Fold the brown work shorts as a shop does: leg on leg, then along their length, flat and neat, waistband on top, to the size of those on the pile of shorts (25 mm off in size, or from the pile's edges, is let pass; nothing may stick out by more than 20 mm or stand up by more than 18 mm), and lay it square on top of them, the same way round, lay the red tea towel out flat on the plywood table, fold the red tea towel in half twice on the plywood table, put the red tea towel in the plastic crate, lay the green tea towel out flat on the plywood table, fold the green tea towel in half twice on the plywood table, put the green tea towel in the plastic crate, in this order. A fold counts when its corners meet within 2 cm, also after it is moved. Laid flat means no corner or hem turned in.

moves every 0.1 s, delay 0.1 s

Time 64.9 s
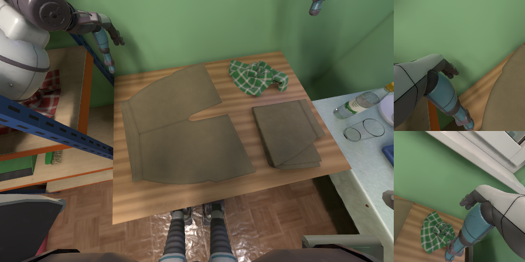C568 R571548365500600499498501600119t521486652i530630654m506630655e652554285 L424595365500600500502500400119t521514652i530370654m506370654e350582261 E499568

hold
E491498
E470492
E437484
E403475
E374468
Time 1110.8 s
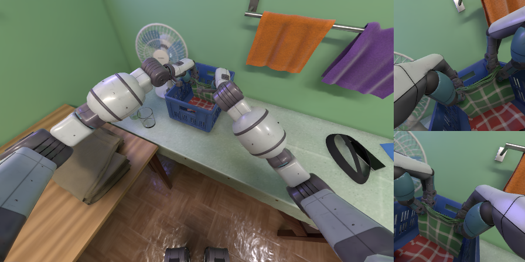C554 R522612399485583554527451583000t521545653i529565655m506564654e599629274 L497612411535587534455547424000t523454654i532435655m506439655e384594295 E500554

R498504496497501500500 L496503497497501502500
R498504496497501500500 L496504497497500501500
R497504496497501501500 L496504497497500501500
R497504496497501501500 L496504497497501501500
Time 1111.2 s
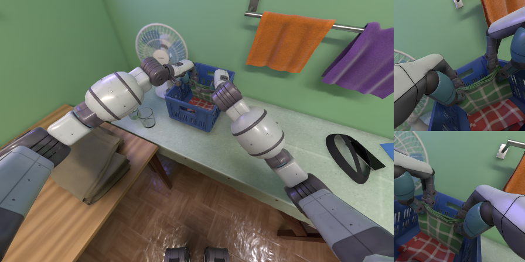C554 R521613397485585551528455584000t521545653i529565655m506564654e597629274 L496613410534589530454544423000t523454654i532434655m506439655e383593296 E500554

R498503497497501501500 L496503497497501501500
R498503497497501500500 L496504497497501501500
R498503497497501500500 L496504497497501501500
R497504496497501501500 L496504497497501501500
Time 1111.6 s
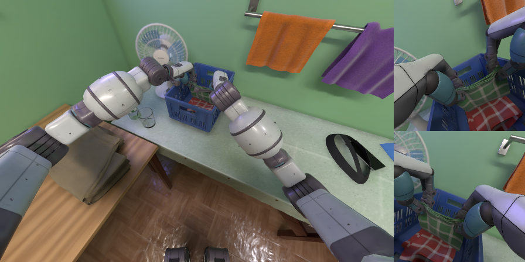C554 R520615396485587548530458586000t521545653i529565655m506564654e596630275 L495615408533591526452540422000t523454654i532434655m506439655e382591296 E500554

R498504497497500501500 L496504497497501501500
R498504497497501501500 L496503497497501501500
R498504497497501500500 L497503498497501501500
R497504496496501500500 L497504498497501501500
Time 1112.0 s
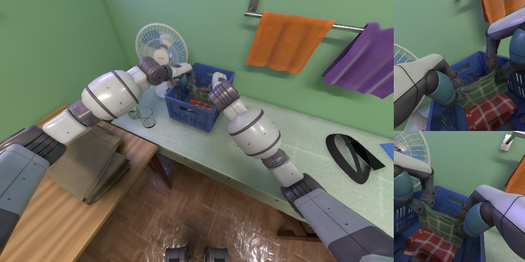C554 R519616395484588544532462587000t521545653i529565655m506564654e594630275 L494616407533592522451536421000t523454654i532434655m506439655e381590296 E500554

R498504497496501501500 L497504498497500501500
R498503497497501501500 L496503497497500501500
R498504497497501501500 L496503497497501501500
R498504497497500500500 L496503497497501501500
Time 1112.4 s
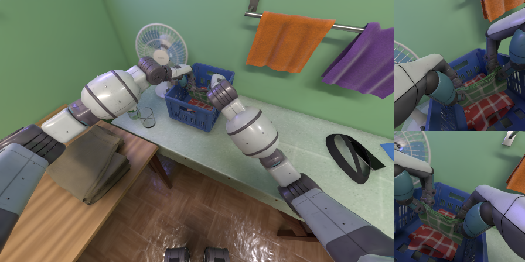C554 R518618393483590541533466588000t521545653i529565655m506564654e592631275 L493618406531593518450532420000t523454654i532434655m506438655e380589296 E500554

R498504497496501500500e500499503 L497504498496501501500
R498504497496501501500 L497504498496501501500
R498504497497501501500 L497504498497501501500
R498504497497501501500 L496504497497501501500
